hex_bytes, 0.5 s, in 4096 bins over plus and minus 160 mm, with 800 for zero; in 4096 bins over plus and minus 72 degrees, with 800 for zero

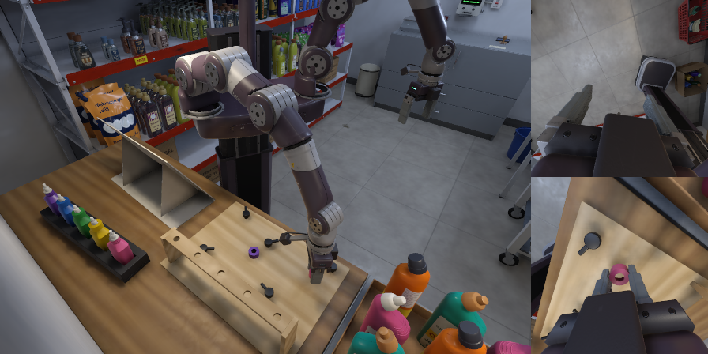R 141 714 451, 0 100 -1, 4 -1 -100, 32. L 517 468 899, 0 100 0, -93 0 -36, 94. Base. Camera 762, 0 64 77, 100 -1 0

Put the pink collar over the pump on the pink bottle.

25872B4F180A80370FC2A800800800800800800000800800800
